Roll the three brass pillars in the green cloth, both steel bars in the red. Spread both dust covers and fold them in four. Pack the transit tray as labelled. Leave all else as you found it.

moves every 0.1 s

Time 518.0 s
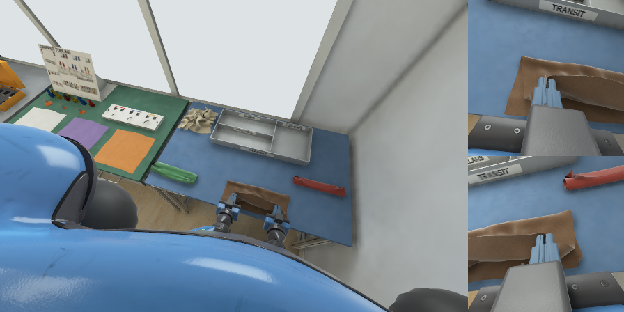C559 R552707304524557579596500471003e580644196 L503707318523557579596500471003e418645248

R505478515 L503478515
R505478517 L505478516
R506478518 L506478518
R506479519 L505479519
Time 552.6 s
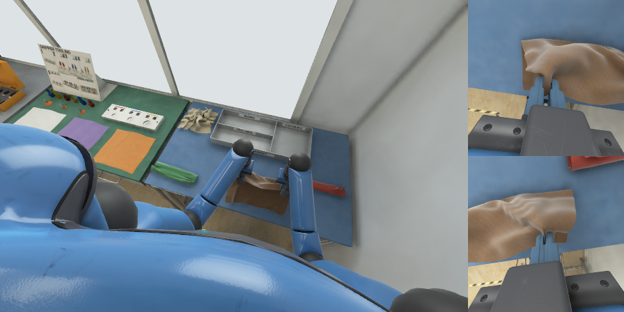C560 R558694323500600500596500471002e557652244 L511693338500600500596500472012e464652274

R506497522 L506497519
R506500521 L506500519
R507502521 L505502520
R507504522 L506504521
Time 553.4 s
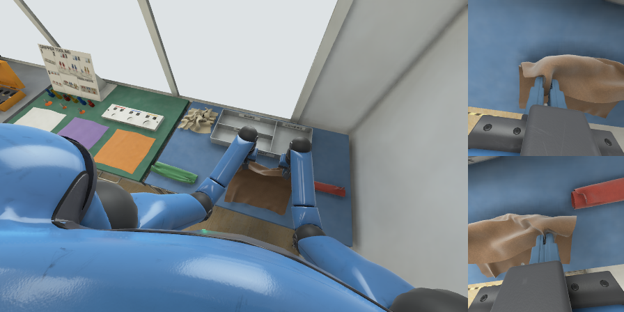C560 R564697342500600500596500471002e559647262 L516697355500600500596500472012e472647287

R505509516 L504509515
R504511513 L504510512
R504512511 L503511509
R503511509 L502512507
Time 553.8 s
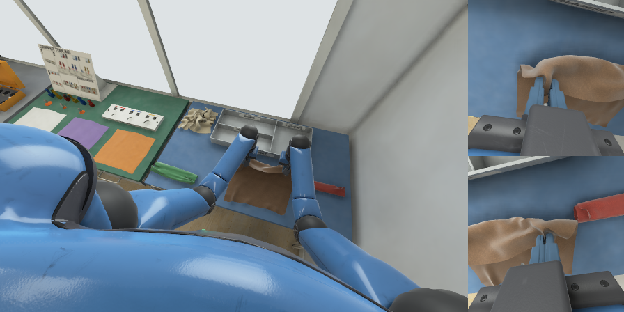C560 R566703348500600500596500471002e560645268 L518702360500600500596500472012e474645292

R501510503 L500511502
R499509498 L499508497
R497506492 L497506491
R496504487 L496505487
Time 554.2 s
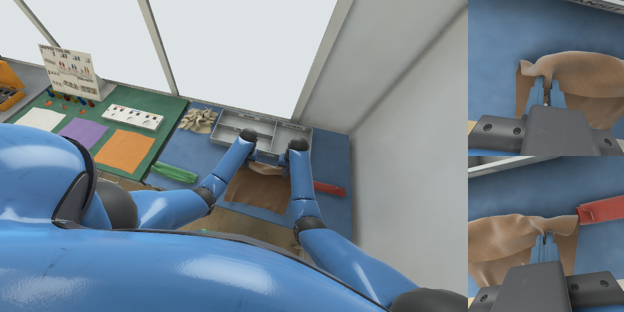C560 R565706346500600500596500471002e560645267 L517706358500600500596500472012e474646291

R495504485 L496504485
R495504484 L496503484
R495504484 L495504483
R495504484 L495504484
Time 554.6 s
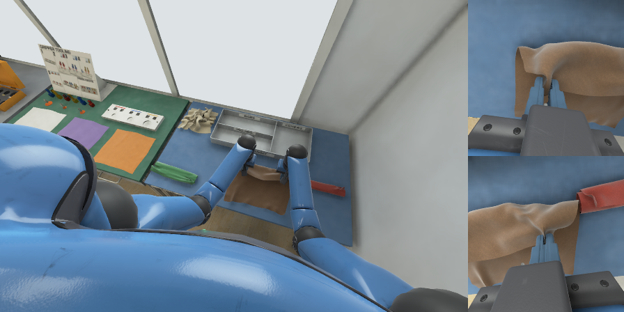C560 R563708340500600500596500471002e559648261 L515708351500600500596500472012e471648285

R495504484 L495504484
R495504484 L495505484
R495505484 L495505484
R495505484 L495505484
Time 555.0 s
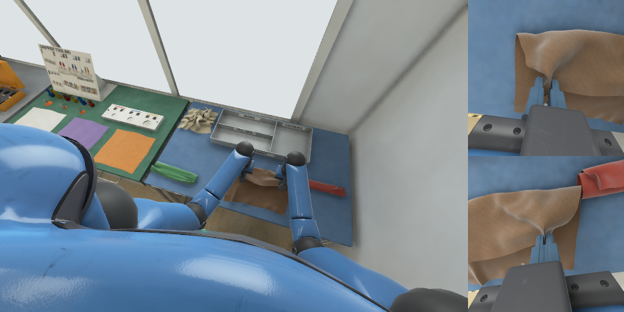C560 R561710333500600500596500471002e558650254 L513710344500600500596500472012e467651279

R495505484 L495505484
R495505484 L496505484
R495506484 L495506484
R495506484 L495506485
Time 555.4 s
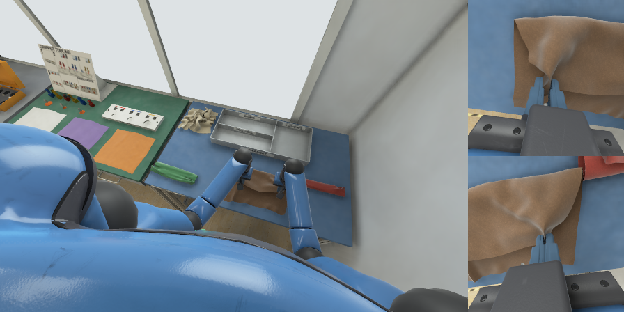C560 R559713326500600500596500471002e558652247 L511712337500600500596500472012e464652273

R496505485 L496505485
R496505486 L496505486
R496505487 L496505487
R496505488 L496505487
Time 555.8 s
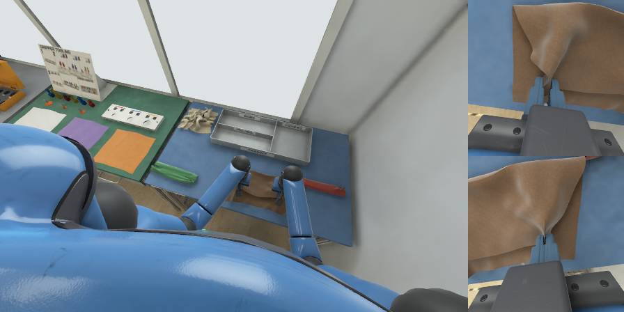C559 R557715320500600500596500471002e557653240 L509714331500600500596500472012e460653268

R496506488 L496505488
R497505489 L496505488
R497505489 L497505489
R496505489 L497505489
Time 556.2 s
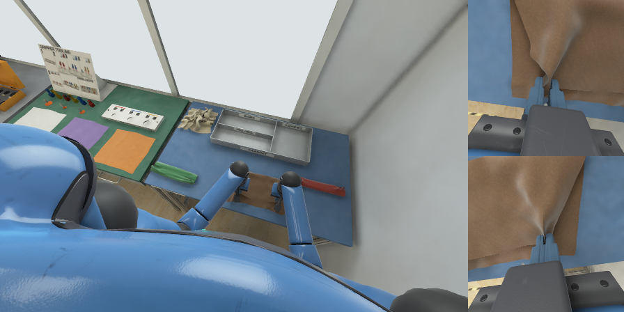C560 R556717315500600500596500471002e557653235 L507717326500600500596500472012e457653264

R496504490 L497504490
R498503491 L497504492
R499502494 L498503494
R499502496 L499501496
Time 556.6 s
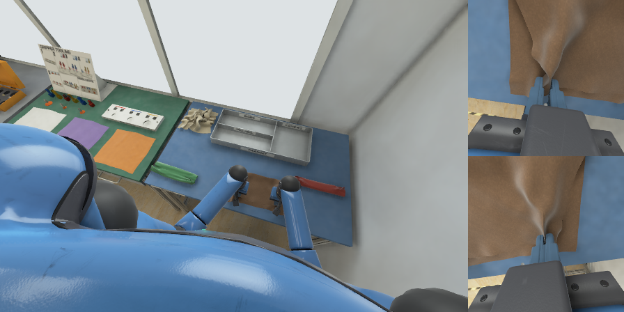C559 R555719312500600500596500471002e557653232 L506718323500600500596500472012e455653262

L500501498
hold
hold
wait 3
R499501499 L499500499
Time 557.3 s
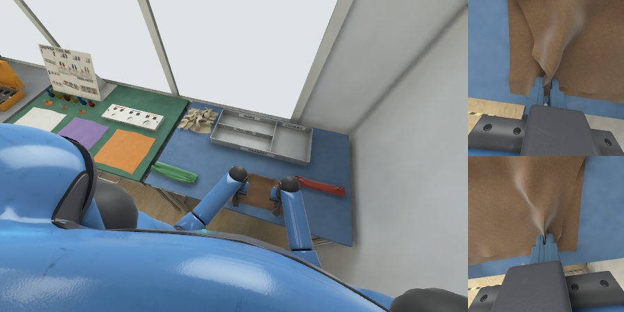C560 R555719311500600500596500471002e557653232 L506719322500600500596500472012e455653261

R499502498 L499501498
R498503496 L498503497
R497503495 L497504495
R496504494 L497504494
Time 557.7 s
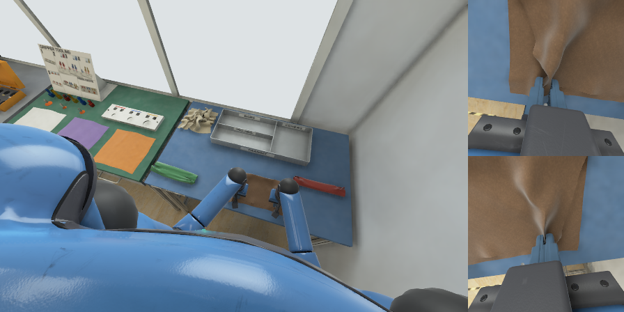C560 R553720309500600500596500471002e557653230 L505720321500600500596500472012e454653260

R496505493 L497504494
R497505494 L497505494
R497505495 L497505495
R498505496 L498505496
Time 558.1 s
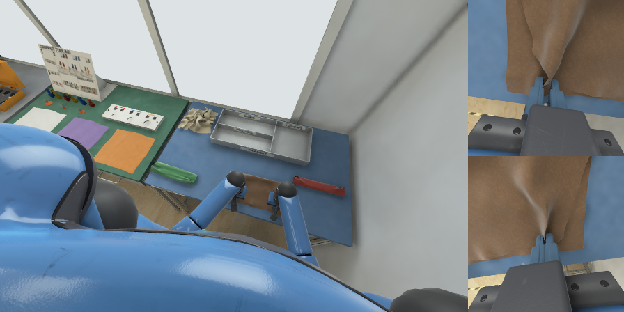C559 R552723307500600500596500471002e557653228 L504722319500600500596500472012e453653258

R498504497 L499504497
R499503498 L499503498
hold
L500501500
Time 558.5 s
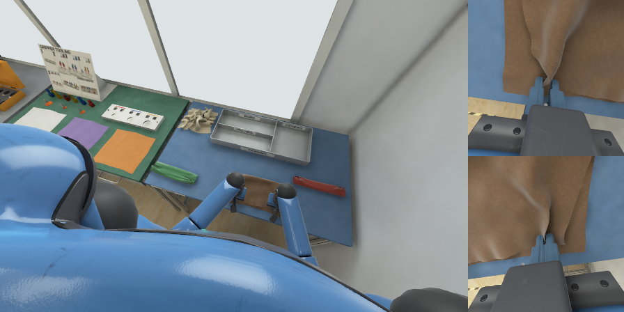C560 R552724306500600500596500471002e558653227 L504723318500600500596500472012e452653258

hold
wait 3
R499501500
hold
R500501500
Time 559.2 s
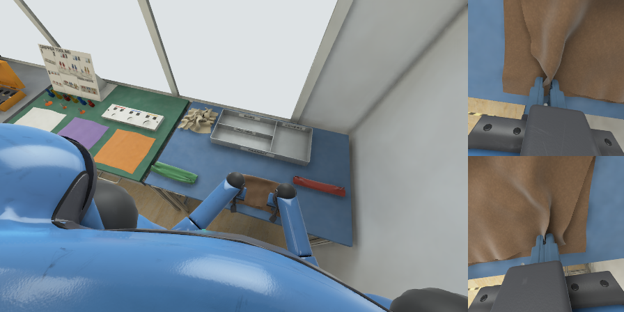C560 R552724306500600500596500471002e558653227 L504724318500600500596500472012e452653258

R500502500 L500501500
hold
R502502499500500500517 L499500500500500500510
R506502498 L497499501500500500508
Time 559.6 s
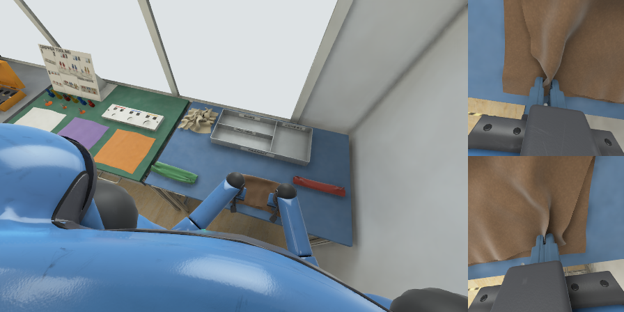C559 R552724306500600500596500471002e558653228 L504724318500600500596500472012e452653258

R509501497500500500525 L496500501500500500516
R508501497 L496500501
R506501497500500500533 L496500501500500501519
R505501498 L496500501
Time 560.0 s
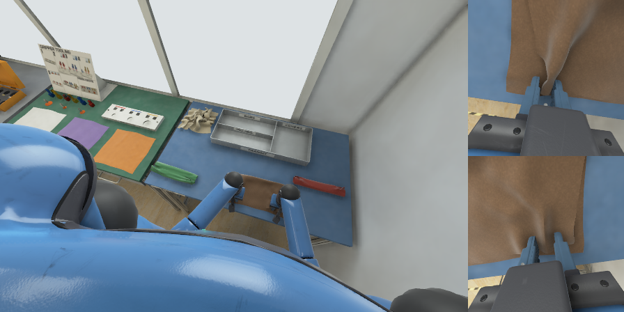C559 R555724305499600501596501471034e558653226 L502724318500600500596500472029e452653257

R504501498500500500516 L496500501500500500522
R504501498 L495500502
R505501498500500500509 L495500502500500500508
R505501498 L496500501
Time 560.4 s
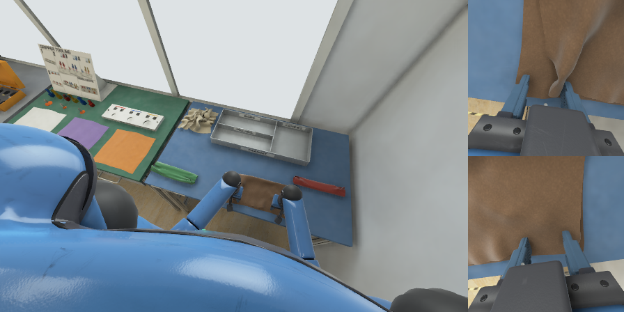C559 R557724305499600501596501471052e558653226 L500724319500600500596500472052e452653257

R505502498500500500506 L497500501500500500506
R505501498 L497499501
L497499501
R502500499
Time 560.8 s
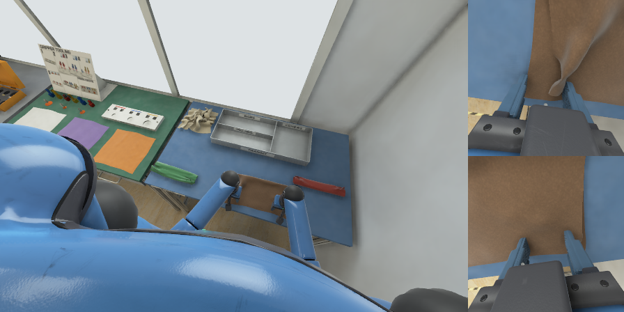C559 R558724304499600501596501471057e557653225 L498724319500600500596500472058e451653256

hold
hold
R500501500
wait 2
R500499500 L500498500
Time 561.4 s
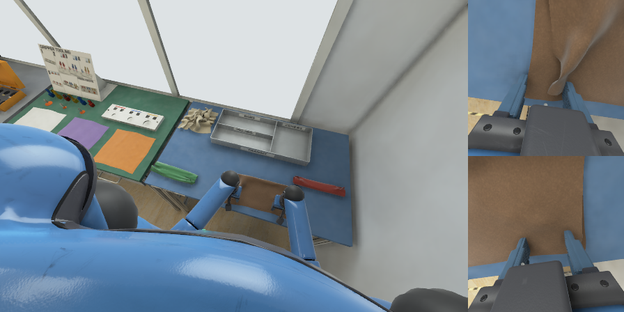C559 R558724304499600501596501471057e557653225 L499724320500600500596500472058e451653256

R500496500 L500496500
R500492500 L500492500
R500488500 L500488499
R500485500 L500486499
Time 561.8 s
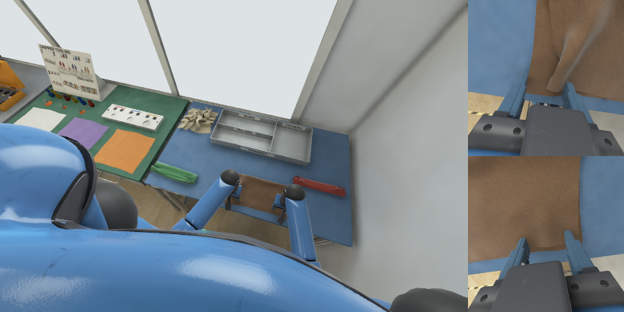C560 R558720304499600501596501471058e557653224 L498719319500600500596500472058e451653255

R500485499 L500485500
R500486499 L500485500
R500487500 L500487500
R500490500 L500491500
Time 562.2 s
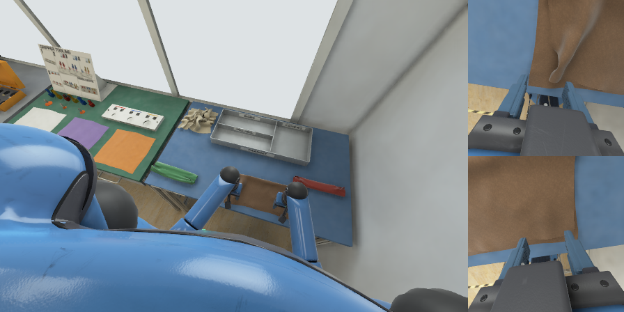C559 R558714304499600501596501471058e557653224 L498713319500600500596500472058e450653255

R500494500 L500494500
hold
hold
hold
R500500501500498500500 L501500501500500500503
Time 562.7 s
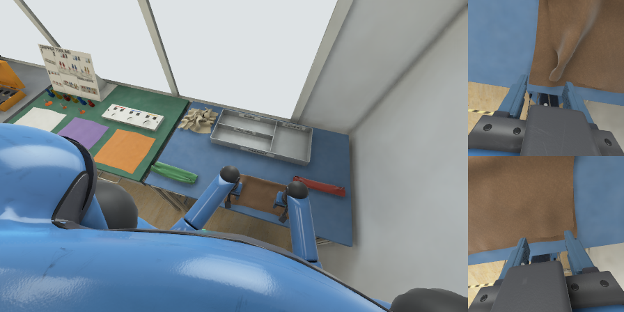C560 R558713304499600501596501472058e557653224 L498713319500600500596500472058e451653255

R501500502500495500500 L503500502
R502501503500491500500 L505501503
R502502504500487500506 L506502503
R503502505500485500500 L507502504
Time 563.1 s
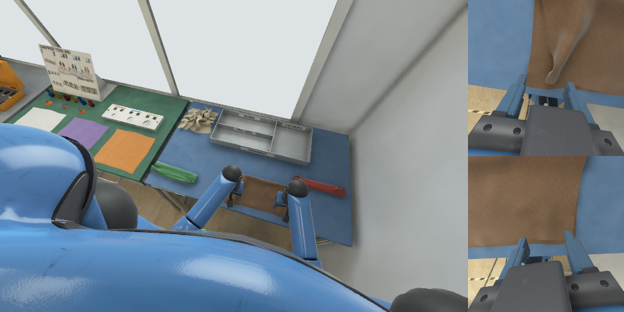C560 R559714306499600500599501487058e557653225 L501713321500600500596500472061e452653257

R503502505500484500500 L508502505
R503502505500483499500 L508502505
R503502505500483499505 L508502504
R503502505500484500500 L508502504500501500500
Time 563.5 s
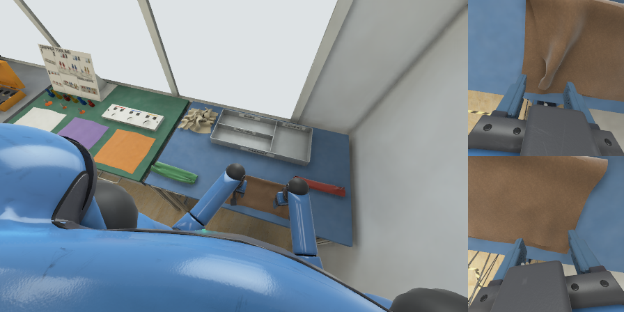C560 R561715308500600500599500513069e557653228 L504714323500600500596500472061e454653260

R503501505500484500500 L508502505
R503501505500483500500 L508502505
R503502505500483500505 L507502504
R503502505500484500500 L508501505
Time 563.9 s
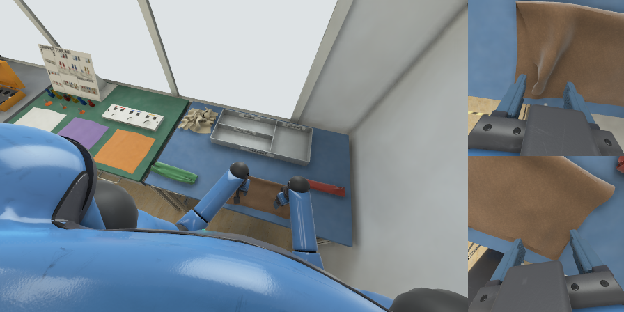C560 R562716310500600500593500537074e557653230 L508715325500600500596500471061e456653263

R503502505500484500500 L508502505
R503502505500483500500 L508502504
R503502505500483500506 L508502504
R503502505500484500500 L508502505
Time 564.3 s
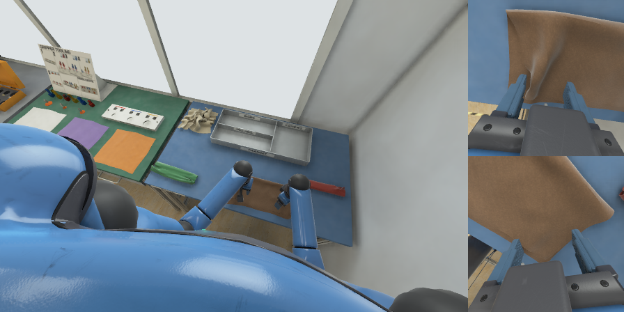C560 R563717313499600500580501560080e558653233 L511716327500600500596500471061e459653266

R503502505500484500500 L507502505
R503502505500484499500 L508501505
R503501505500484499505 L508502504
R503501505500483500500 L508502504
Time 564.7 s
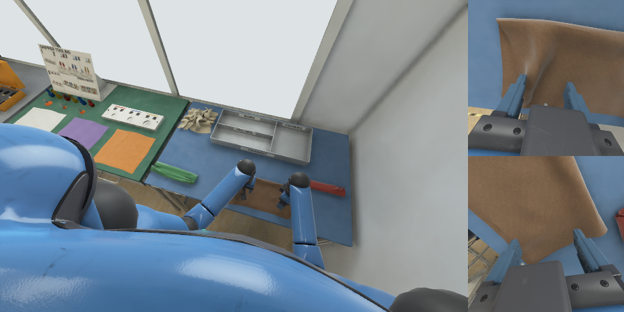C560 R565717315500600500563500578085e558653235 L515717329500600500596500471061e462653269

R503502505500483500505 L508502505
R503502505500484500500 L508502505
R503502505500484500500 L507502504
R502503504500485500500 L507502504
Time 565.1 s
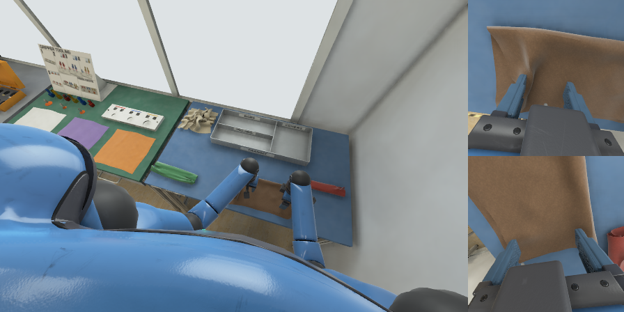C560 R566719317500600499541501591090e558653238 L518718331500600500596500471061e464652272

R502503504500487500500 L506504504
R502505503500491500500 L505505503
R501507501500494500500 L503507501
R501508500 L501508500
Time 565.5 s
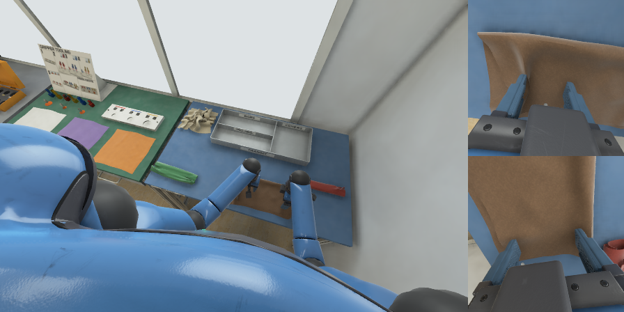C560 R566721318500600499529501596090e558653239 L520721332500600500596500471061e466652273

R500508500 L500509500
R500506500 L500507500
R500504500 L499504500
R500502500
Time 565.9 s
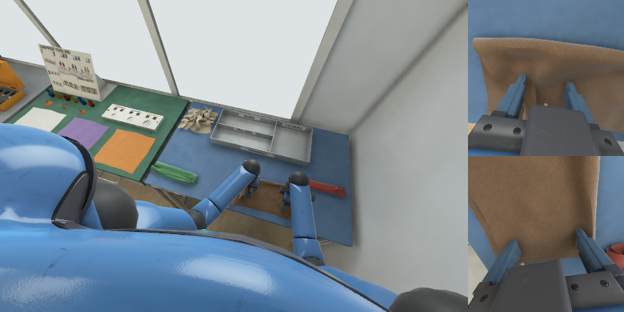C560 R567724318500600499529501596090e559653240 L520724332500600500596500471061e467652274

hold
L500500499
hold
L500500500
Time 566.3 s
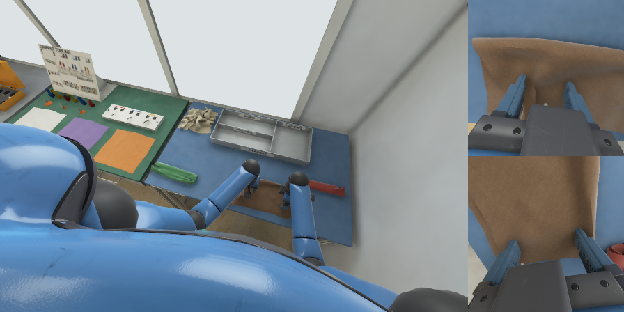C560 R567724318500600499529501596090e559653240 L520724332500600500596500471061e467652274

hold
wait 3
R500500500
R500501500 L500500500
hold
